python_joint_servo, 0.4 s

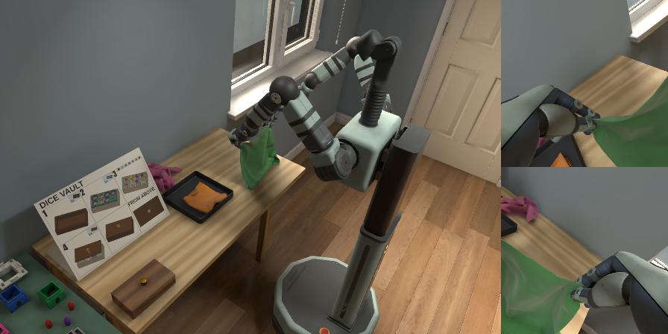R joints 139 27 26 120 13 11 -6, 509 -110 205, -3 36 -93, 100 6 -1, 0, tips 12 36 105, 19 42 105, 2 40 106, -10 38 102. L joints 144 9 10 117 -6 9 2, 519 104 204, -3 -34 -94, -100 8 0, 0, tips 12 -40 104, 22 -43 106, 2 -39 105, -8 -36 47. Torso joints 735. Base. Camera -263 1276 1194, 41 -67 -62, -82 -57 8
right.servo_j([2.431, 0.471, 0.445, 2.088, 0.219, 0.186, -0.109])
right.gripper.move(0.000)
right.move_thumb(0.012, 0.036, 0.105)
right.move_index(0.019, 0.042, 0.105)
right.move_middle(0.002, 0.040, 0.106)
right.move_ring(-0.010, 0.038, 0.102)
left.servo_j([2.506, 0.160, 0.173, 2.047, -0.112, 0.164, 0.027])
left.gripper.move(0.000)
left.move_thumb(0.012, -0.040, 0.104)
left.move_index(0.022, -0.043, 0.106)
left.move_middle(0.002, -0.039, 0.105)
left.move_ring(-0.008, -0.036, 0.047)
torso.move(0.735)
base.move(0.000, 0.000, 0.000)

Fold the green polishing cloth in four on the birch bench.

right.servo_j([2.342, 0.447, 0.444, 1.993, 0.183, 0.182, -0.141])
right.move_thumb(0.014, 0.052, 0.098)
right.move_index(0.017, 0.033, 0.102)
right.move_middle(0.004, 0.034, 0.103)
right.move_ring(-0.010, 0.039, 0.102)
left.servo_j([2.416, 0.151, 0.174, 1.954, -0.123, 0.159, 0.016])
left.move_thumb(0.014, -0.055, 0.099)
left.move_index(0.017, -0.032, 0.102)
left.move_middle(0.004, -0.033, 0.101)
left.move_ring(-0.008, -0.035, 0.048)
